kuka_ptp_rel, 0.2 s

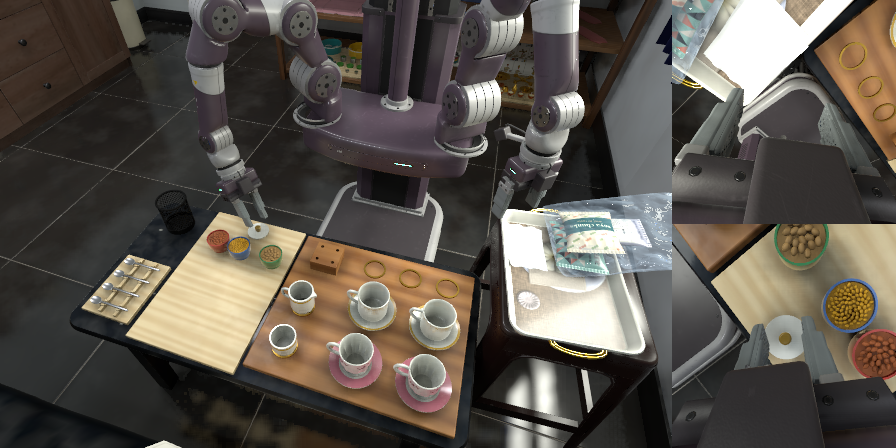R joints 39 20 44 109 -113 -31 13, 326 -267 77, 22 43 -87, 89 -45 0, 36. L joints 40 2 4 144 0 30 0, 231 332 224, 0 0 -100, 65 -76 0, 78. Torso joints 364. Base. Camera 937 179 822, -64 -23 -73, -33 94 -1

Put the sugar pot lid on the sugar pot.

R: PTP_REL {A1 1.79, A2 1.01, A3 1.26, A4 -1.13, A5 0.32, A6 0.26, A7 -2.46}
